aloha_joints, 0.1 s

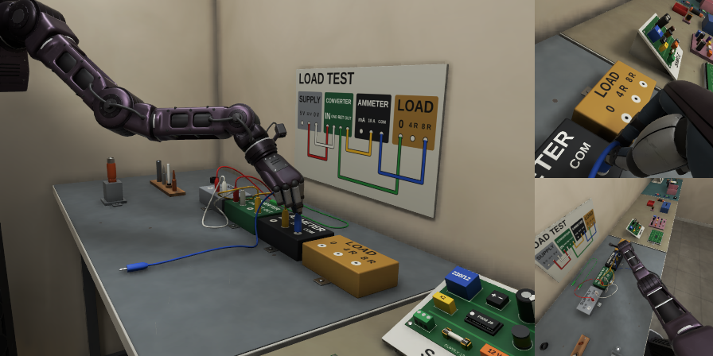R joints -13 47 80 48 2 -56 58, 51 -786 95, 24 -20 -95, -62 -79 0, 0, tips 13 33 105, 14 42 105, 6 37 57, -8 33 52, -17 33 46. Torso joints 791. Base. Camera -749 -1009 337, 92 33 -21, 34 -94 0
[-0.233, 0.815, 1.393, 0.843, 0.030, -0.973, 1.014, 0.00, 0.013, 0.033, 0.105, 0.014, 0.042, 0.105, 0.006, 0.037, 0.057, -0.008, 0.033, 0.052, -0.017, 0.033, 0.046, 0.791, 0.000, 0.000, 0.000]

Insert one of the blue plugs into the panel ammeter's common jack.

[-0.217, 0.829, 1.378, 0.762, 0.023, -0.915, 1.020, 0.00, 0.015, 0.056, 0.094, 0.019, 0.020, 0.094, 0.006, 0.037, 0.054, -0.008, 0.033, 0.050, -0.017, 0.033, 0.045, 0.791, 0.000, 0.000, 0.000]
